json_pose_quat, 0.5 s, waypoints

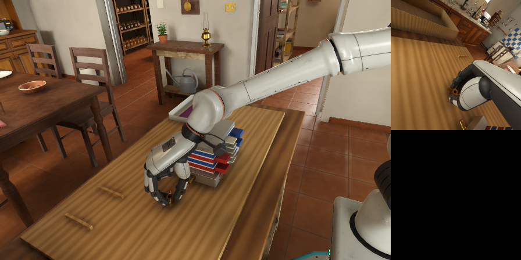R 620 220 40, 0 0 -100, 78 63 0, 12, tips 22 50 176, 33 83 177, 9 83 178, -14 57 86, -30 57 78. Base. Camera 302 627 566, 41 -75 -52, -89 -46 -5
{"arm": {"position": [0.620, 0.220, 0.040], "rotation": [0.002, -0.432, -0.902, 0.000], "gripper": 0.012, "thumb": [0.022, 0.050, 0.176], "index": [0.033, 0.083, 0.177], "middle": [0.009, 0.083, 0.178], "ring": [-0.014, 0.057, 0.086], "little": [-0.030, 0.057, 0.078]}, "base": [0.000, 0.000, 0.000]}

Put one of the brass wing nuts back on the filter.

{"arm": {"position": [0.616, 0.189, 0.112], "rotation": [0.000, -0.373, -0.928, -0.001], "gripper": 0.000, "thumb": [0.022, 0.067, 0.171], "index": [0.032, 0.076, 0.175], "middle": [0.008, 0.074, 0.173], "ring": [-0.015, 0.058, 0.081], "little": [-0.030, 0.059, 0.073]}}
